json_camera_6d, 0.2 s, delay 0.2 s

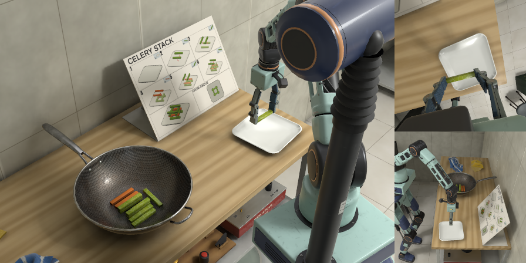R 218 -62 1782, -1 77 64, 73 -43 53, 80. Base. Camera 1204, 0 -77 -64
{"arm": {"position": [0.218, -0.062, 1.782], "rotation": [-0.683, -0.470, 0.559, 0.730, -0.431, 0.531], "gripper": 0.080}, "base": [0.000, 0.000, 0.000]}

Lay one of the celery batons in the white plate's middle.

{"arm": {"position": [0.261, -0.043, 1.814], "rotation": [-0.763, -0.417, 0.493, 0.646, -0.487, 0.588], "gripper": 0.077}, "base": [0.000, 0.000, 0.000]}
